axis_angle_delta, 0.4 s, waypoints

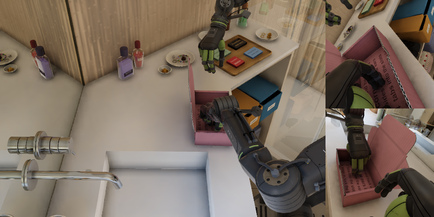R 449 -207 976, -21 27 -94, 53 84 12, 45, tips 15 17 124, 24 77 125, 6 77 125, -10 41 65, -21 39 59. L 433 3 868, 7 0 -100, -20 98 -1, 37, tips 15 -22 124, 24 -75 125, 6 -74 125, -10 -40 65, -21 -39 58. Base. Camera 456 831 1715, 13 -72 -68, -98 -18 0

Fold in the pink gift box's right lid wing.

right position: 2.4 -3.4 0.1; rotation: 0.42 0.39 -0.81 18.0; gripper: 4.5; thumb: 0.0 0.0 0.0; index: 0.0 0.0 0.0; middle: 0.0 0.0 0.0; ring: 0.0 -0.1 0.2; little: 0.0 0.0 0.0
left position: -0.1 0.5 -1.6; rotation: 0.94 0.34 0.09 1.0; gripper: 3.9; thumb: 0.0 0.2 0.1; index: 0.0 0.0 0.1; middle: 0.0 0.0 0.0; ring: 0.0 0.0 0.0; little: 0.0 0.0 0.0
base: 0.0 0.0 0.0
